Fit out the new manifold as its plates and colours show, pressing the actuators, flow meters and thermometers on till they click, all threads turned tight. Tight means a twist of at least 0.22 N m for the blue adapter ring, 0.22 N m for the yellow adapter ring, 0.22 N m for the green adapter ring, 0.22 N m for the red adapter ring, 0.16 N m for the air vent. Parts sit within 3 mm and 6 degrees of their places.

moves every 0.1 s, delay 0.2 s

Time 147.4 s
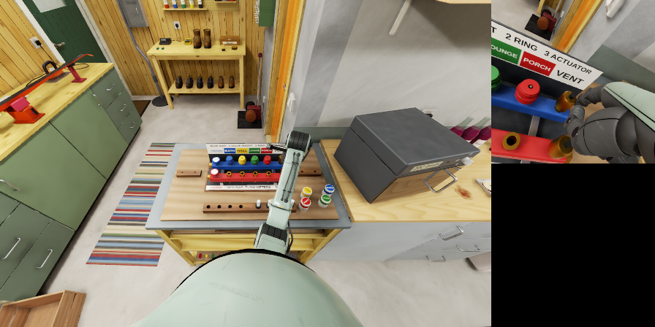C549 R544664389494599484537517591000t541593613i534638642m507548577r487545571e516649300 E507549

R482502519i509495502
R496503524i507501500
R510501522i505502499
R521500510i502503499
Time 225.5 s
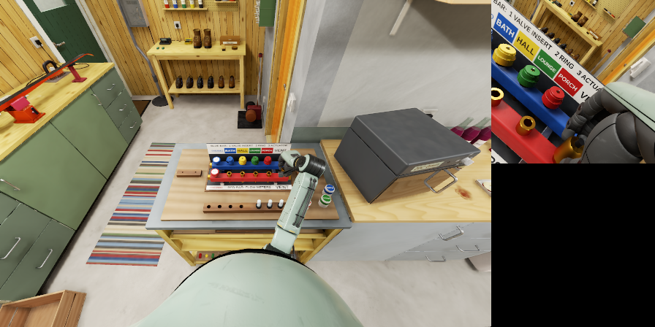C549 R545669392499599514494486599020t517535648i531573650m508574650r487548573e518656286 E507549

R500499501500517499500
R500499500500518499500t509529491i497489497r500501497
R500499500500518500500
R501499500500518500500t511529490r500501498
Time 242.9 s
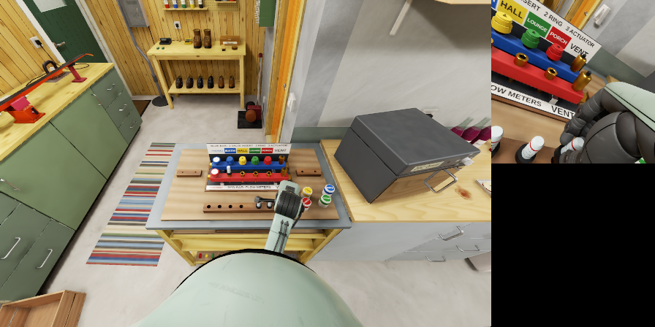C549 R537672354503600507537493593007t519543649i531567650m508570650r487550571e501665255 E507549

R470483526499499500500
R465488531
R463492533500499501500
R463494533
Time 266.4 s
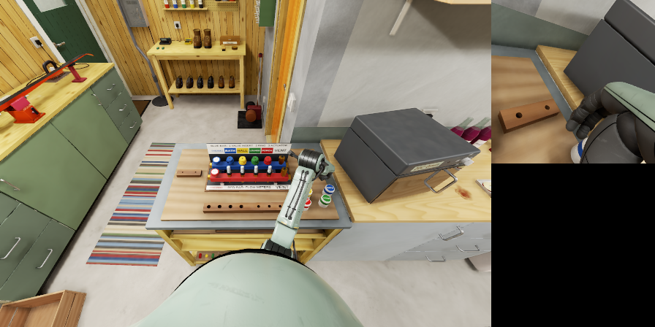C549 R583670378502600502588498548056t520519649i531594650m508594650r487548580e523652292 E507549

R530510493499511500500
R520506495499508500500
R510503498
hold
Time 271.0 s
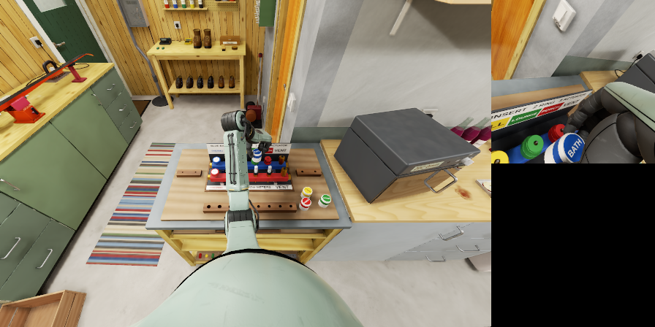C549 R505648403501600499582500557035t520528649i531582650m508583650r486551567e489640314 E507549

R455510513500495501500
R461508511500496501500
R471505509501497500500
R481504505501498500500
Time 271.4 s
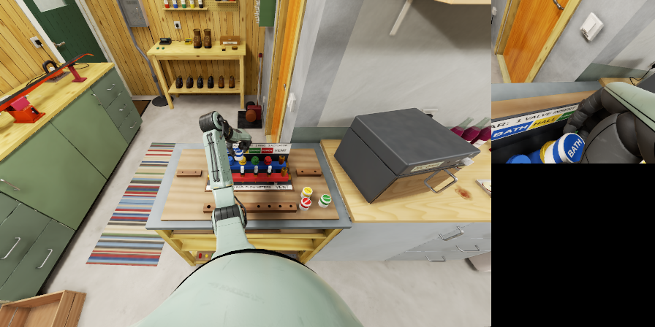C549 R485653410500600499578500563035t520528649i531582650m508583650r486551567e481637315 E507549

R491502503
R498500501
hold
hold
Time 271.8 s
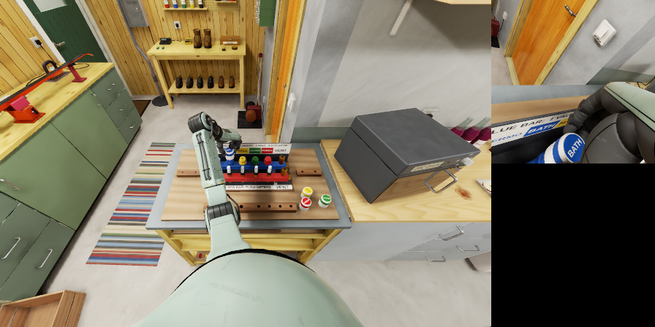C549 R477654412501600500577499564035t520528649i531582650m508583650r486551567e478636316 E507549

hold
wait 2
R500499499
hold
hold
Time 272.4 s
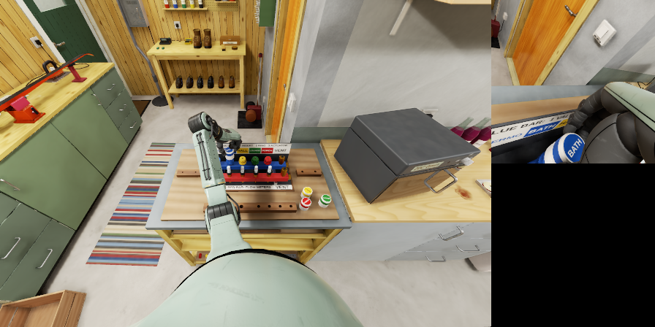C549 R477654412500600500577500564035t520528649i531582650m508583650r486551567e478636316 E507549

hold
R500503500
R500506500
R500508499
R500508499
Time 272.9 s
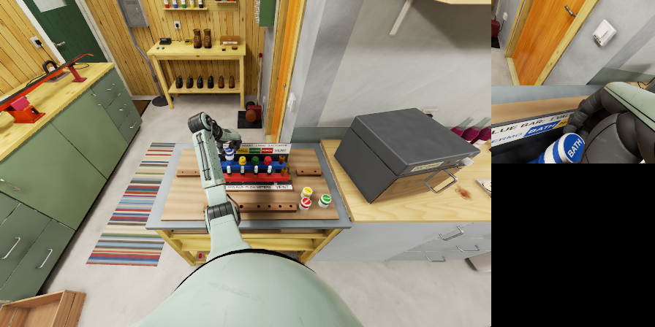C549 R477655412500600500577500564035t520528649i531582650m508583650r486551567e478637315 E507549

R500508500
R500507500
R500504500
hold
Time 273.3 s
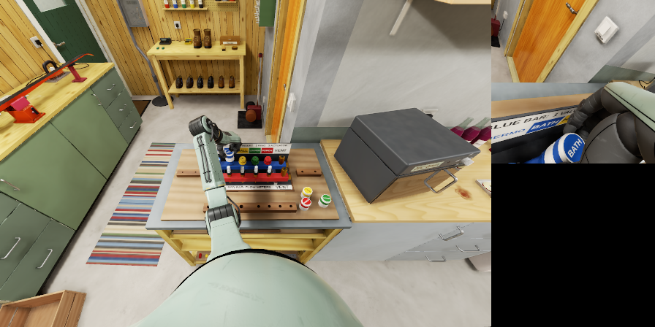C549 R477659412500600500577500564035t520528649i531582650m508583650r486551567e479638314 E507549

hold
R500500500500501500500t504531491i497485496m500485495r500501500
R500502500500502500500t506541485i497480494m499479492
R500504500499503500500t506543484i497479494
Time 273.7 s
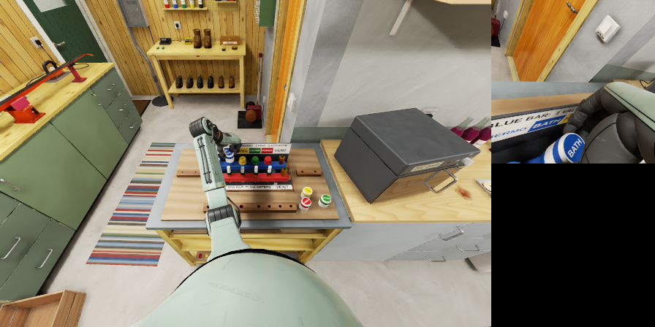C549 R477659412500600500577500564035t520528649i531582650m508583650r486551567e479638314 E507549

R500505500499503500500t505544483i497478493m499478491
R501508500499502500500
R501513499499502500500
R501516499498503500500
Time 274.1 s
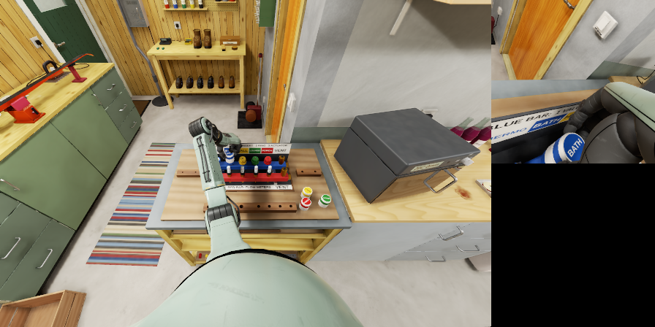C549 R477660412500600500579500561034t521529648i531582650m507582650r486552567e478637315 E507549

R501519500497503500500
R500520500
hold
R501519499
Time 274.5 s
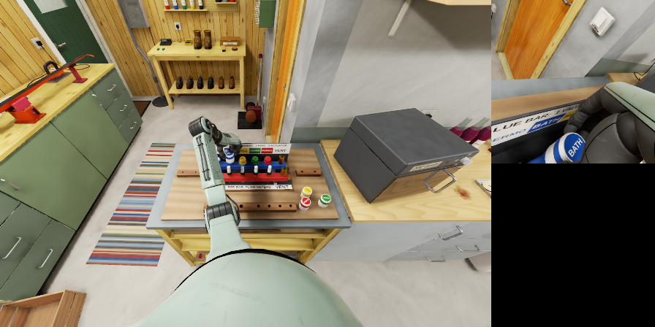C549 R477661413500600499581500558034t520529648i531582649m507582649r486552567e478636317 E507549

hold
R501518499
R501513499499500500500
R501508499
R501503499
R501498499500500499500
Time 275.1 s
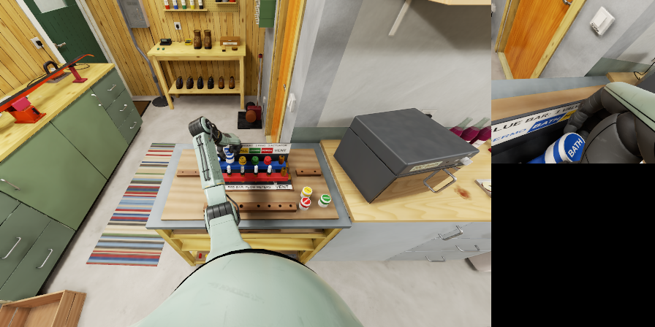C549 R477661413500600500581500558034t520529648i531582649m507582649r486552567e478637316 E507549

R501498499
R501498499
hold
hold
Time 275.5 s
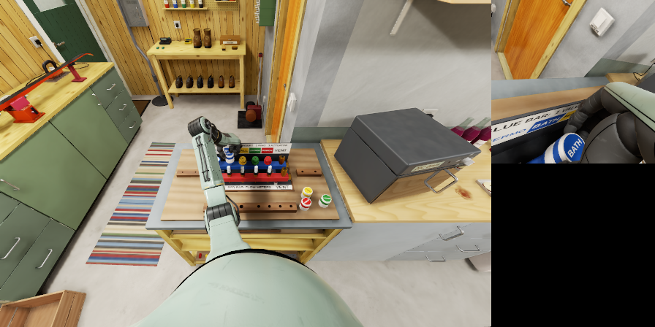C549 R477660412500600500581500558034t520529649i531582650m507582650r486552567e478637315 E507549

R501499500t501523494i499489497m500489496
R500500500t500501500i500500501m500499500
Rt500499500i500501500m500501500
hold
R500499500t500500499i500501499m500500499
R499496499m500501500
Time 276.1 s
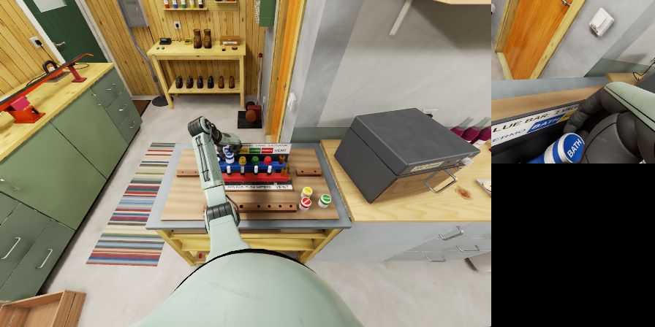C549 R477660412500600500581500558039t520526649i531584650m507584650r486552567e478637315 E507549

R499490499t500496500i499505500m500505500r500500501
R501484499t500492500i499509500m500509500r500498505
R510483496500501500500t499492500i500510500m500510499r501497508
R520485492t499496500i500505500m501505500r501497508
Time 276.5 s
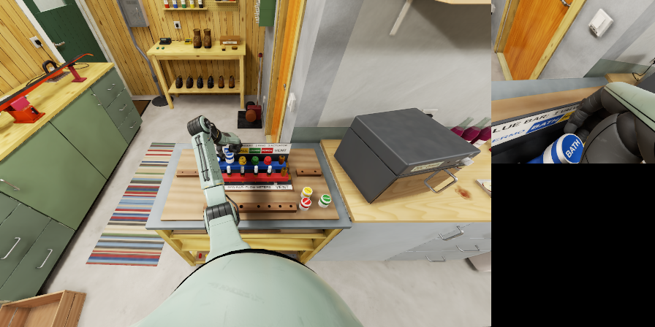C549 R477657412500600500581500558044t520524648i531587650m507587650r486551568e477636316 E507549

R532491487500502501500i500501500r500499506
R542496483500503500500r500500504
R548501480500503500500
R548502479500503500500
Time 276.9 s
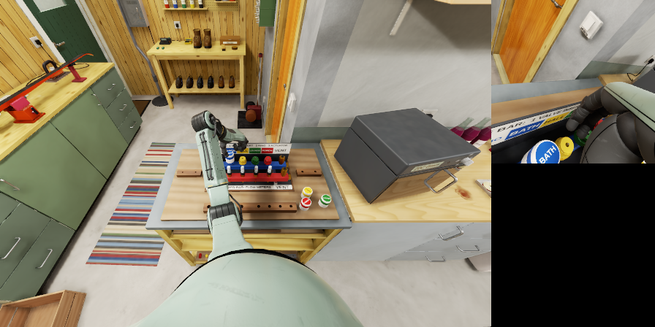C549 R488652407500600500583500556057t519518648i531594650m508594650r487548578e484639314 E507549

R547503479499503500500r500500501
R547503480499503499500
R548503480499503499500
R548503480500503500500
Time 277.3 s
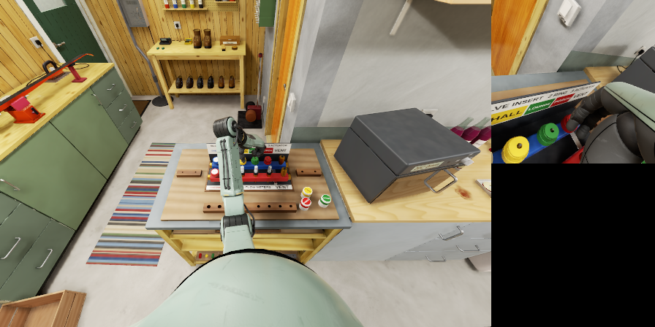C549 R509653398500600500585500553057t519518648i530594650m508594650r487548579e493645308 E507549

R548504480500503500500
R547505480500503499500
R546507480500503499500
R546512480499503499500
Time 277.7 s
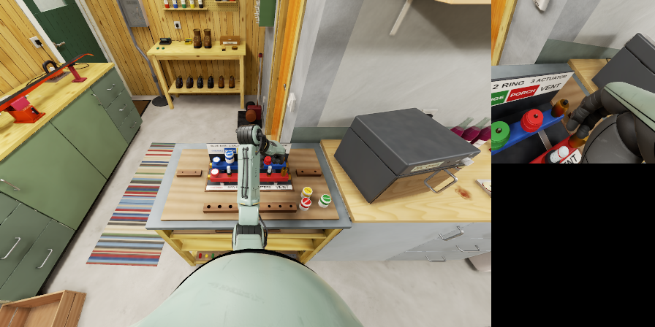C549 R530654389500600500587500549057t519518648i530594650m508594650r487548580e503650302 E507549

R544518482499503500500
R542524482500503500500
R541526482
R539526483500502499500
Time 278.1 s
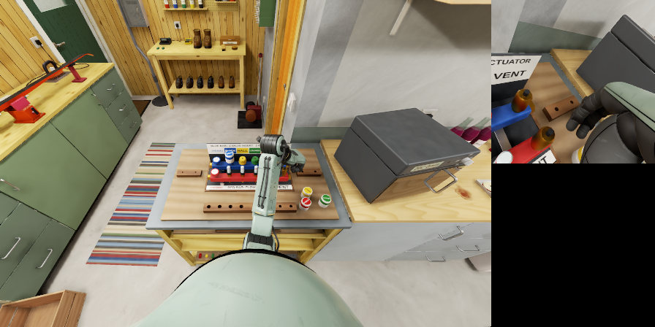C549 R550661381499600500589501545057t519518648i530594650m508594650r487548580e510653294 E507549

R536524484500503499500
R531520487
R523515490500501500500
R516510493
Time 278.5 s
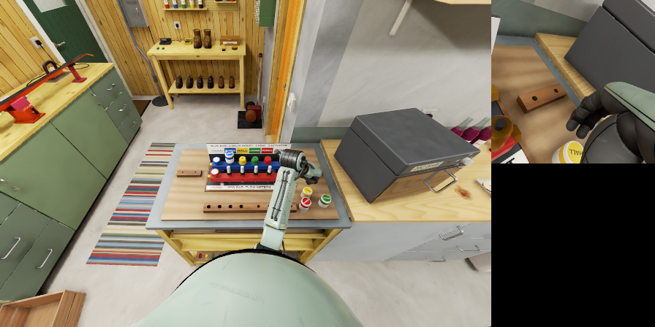C549 R566672373500600499591501542057t519518648i530594650m508594650r487548580e514656286 E507549

R508505496500501499500
hold
hold
hold
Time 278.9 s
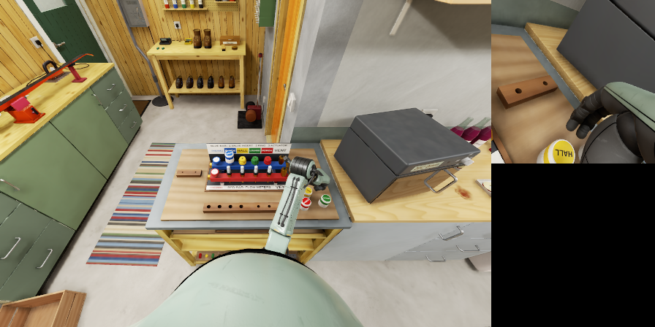C549 R572675371500600499591500541057t519518648i530594650m508594650r487548580e515657285 E507549

hold
R500500501
hold
hold
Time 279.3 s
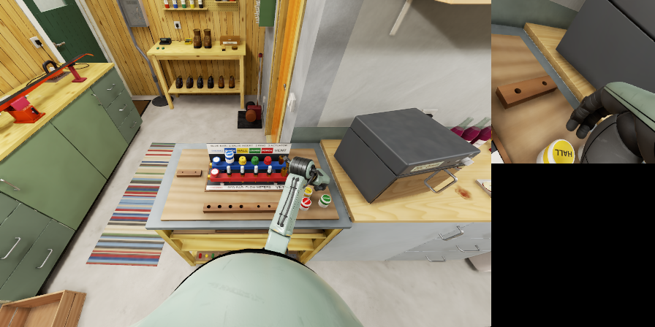C549 R572675371500600499591500541057t519518648i530594650m508594650r487548580e515657285 E507549

hold
R500505500t500504500i500497500m500496500
R500511500t500505500i500495500m500495500
R499513500t500505500m500495500
R499512500t500504500i500496500m500495500
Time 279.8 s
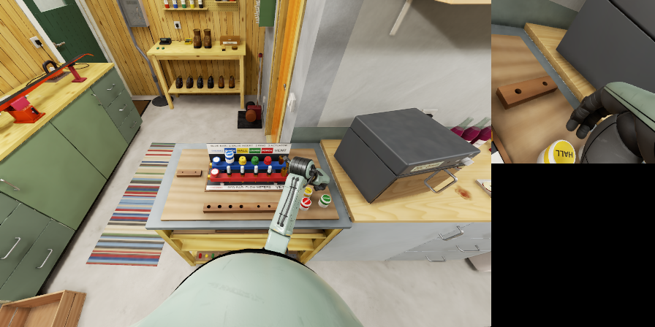C549 R572677371500600499591500541053t519520648i530592650m508592650r487548580e515657284 E507549

R500510500t500503500i500496500m500495500
R500507500t500503500i500496500m500495500
R500503500t500503500i500496500m500495500
R500501500t500504500i500496500m500498500
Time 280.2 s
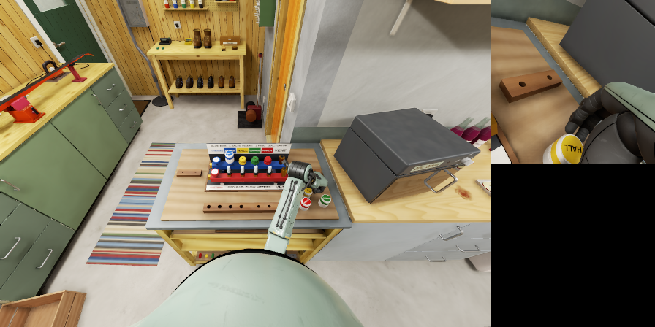C549 R572682371500600499591500541042t520525649i530587650m508585650r487548580e514658282 E507549

Rt500499500i500496500m500500499
Rt500501500i500501500m500499499
Rt501510498i500497499m500494498r500500499
R500500500t501520496i499493499m499490498r500500496
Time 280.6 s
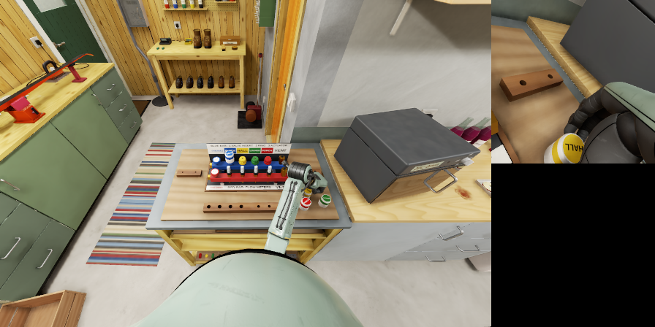C549 R572682371500600499591500541040t520525649i531583650m508584650r487548580e514658282 E507549

R500494500t502526493i499488497m499487496
R499487501r500500496
R494479503t502525494i499488497m500486496r500500497
R487473506500499500500r500500497
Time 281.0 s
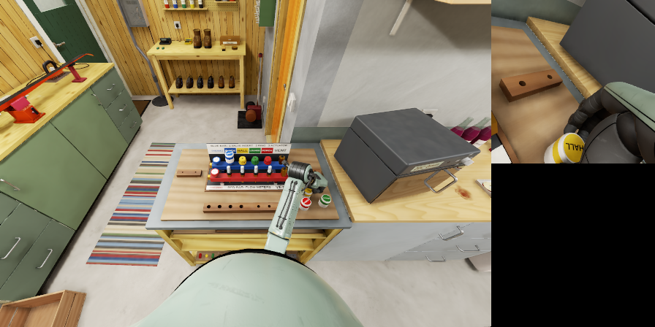C549 R572680371500600500591500541035t520528648i531582650m508583650r487548576e514658283 E507549

R479467511500497500500r500501497
R472464515500497500500
R467461518500497500500r500501497
R466461518500496501500
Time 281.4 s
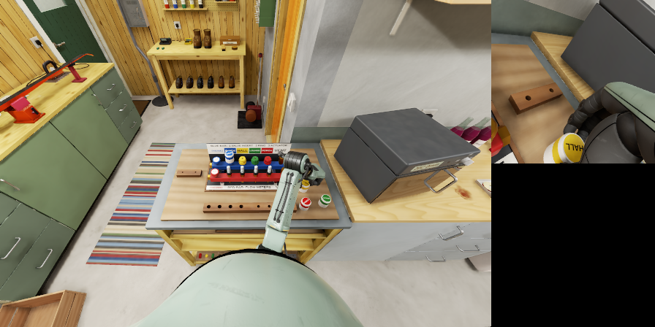C549 R563666376501600500590499544035t520528648i531582650m508582650r487549572e513655290 E507549

R465463518499496501500r500501497
R463467519499496500500
R459476522500496500500
R455486524500495501500r500501499
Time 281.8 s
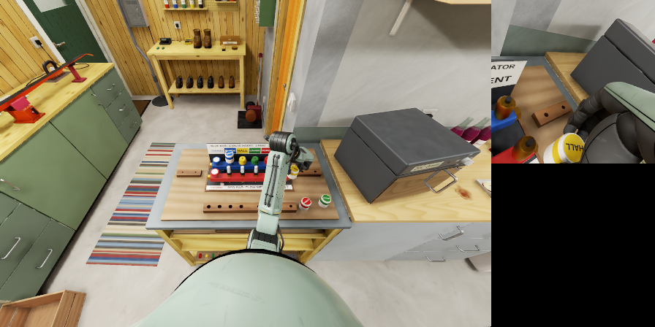C549 R548650384501600500587500549035t520528648i531582650m508582650r487550568e510649302 E507549

R453492524500495501500
R453497524500495500500
R452501524500495500500
R453503525500495501500
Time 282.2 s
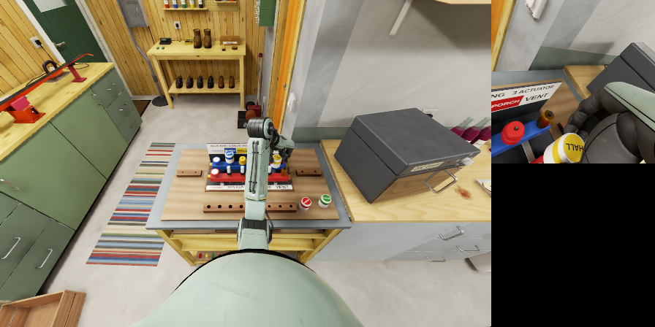C549 R527646394501600499583500555035t520528648i531582650m508582650r487551568e501645309 E507549

R454508524501495501500
R454512524501495500500
R458513521500496500500
R464512518500496501500
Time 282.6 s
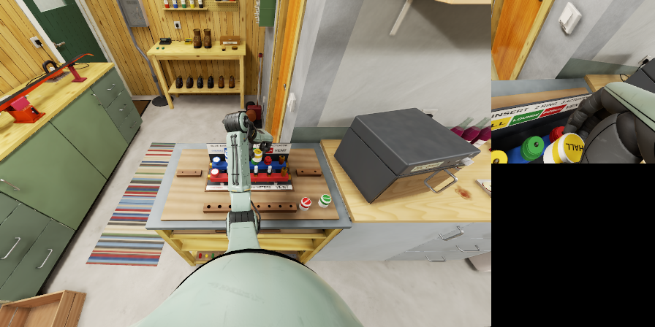C549 R507650405501600499579500561035t520528648i531582650m508582650r487551568e492641313 E507549

R474509514501497501500
R483506509
R492503504
hold
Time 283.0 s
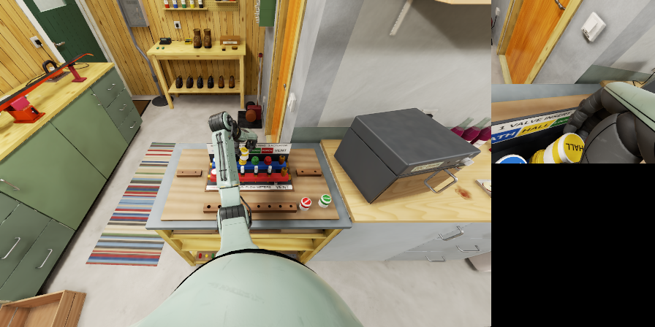C549 R494654412500600499577500564035t520528648i531582650m508582650r487551568e487638315 E507549

hold
hold
R500499500500499500500
hold
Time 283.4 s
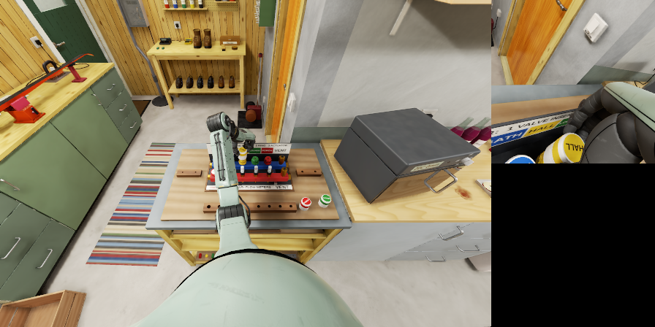C549 R494654412500600500577500564035t520528648i531582650m508582650r487551568e486639315 E507549

R500502500500500498500
R500505500499500497500
R499508500t503525493i498488497
R499508500
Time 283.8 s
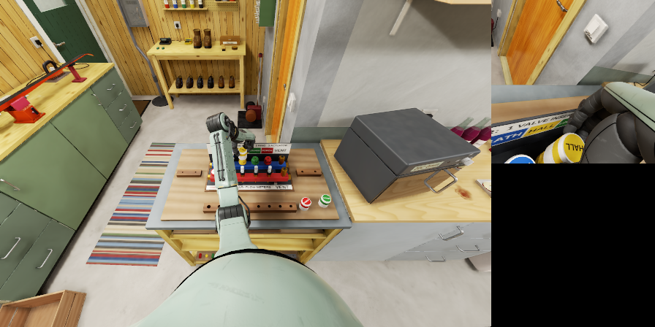C549 R494655412502600499576499565035t520528648i531582650m508582650r487551568e486639315 E507549

R500508499
R500507500
R500505500
hold
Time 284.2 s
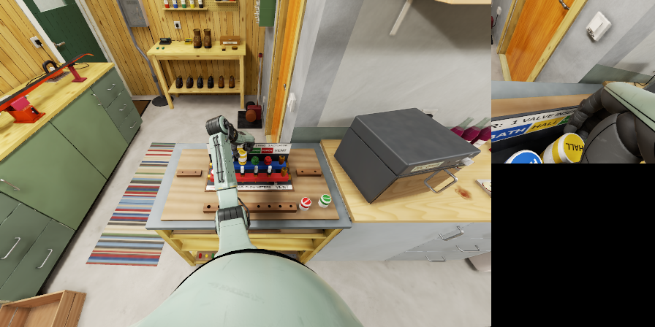C549 R494659412503600499576499565035t520528648i531582650m508582650r487551568e486640314 E507549

hold
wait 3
R501499499
hold
hold
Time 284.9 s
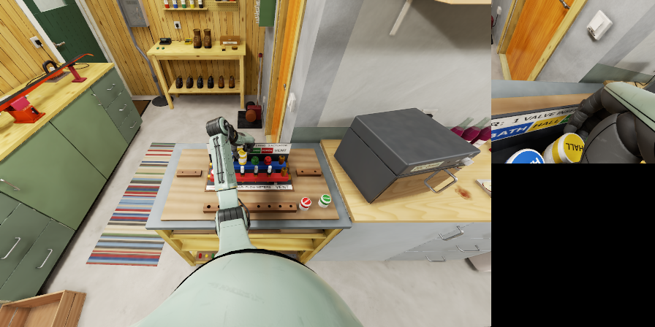C549 R494659412503600499576499565035t520528648i531582650m508582650r487551568e486640314 E507549

hold
R500501500500501500500t504536488i498482495m499481492
R500502500500503500500t505542485i497480494m499479491
R499503500500503500500t505543484i497478493m499477490
R500505500499503500500
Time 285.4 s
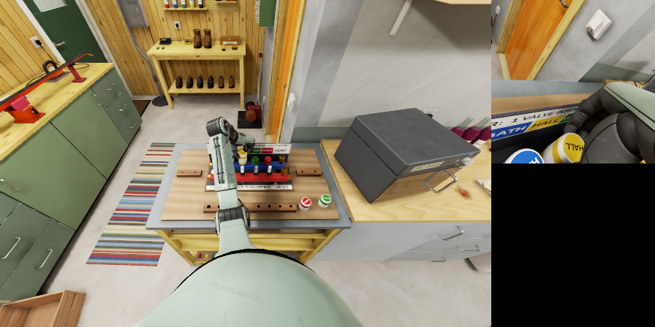C549 R494660412503600499578499563035t520528648i531582650m508582650r487551568e486640314 E507549

R500508500
R500512500499502500500
R500516500498503499500
R500519500497503499500
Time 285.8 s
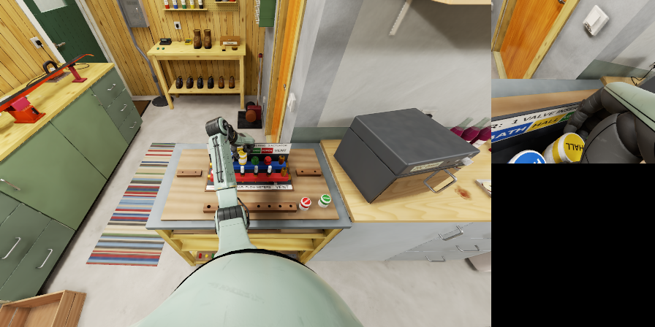C549 R494661413503600499580499560034t520528648i531582649m509582650r487551568e485639315 E507549

hold
R501518499t505543484i497479494
hold
hold
R501513499499500500500
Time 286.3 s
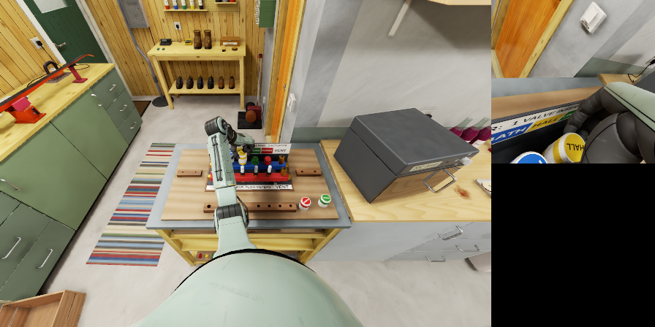C549 R494661413503600498581499558034t519528648i531581649m509582650r487551568e485638317 E507549

R501507499
R501502499500501500500
R501498499
R500498499
hold
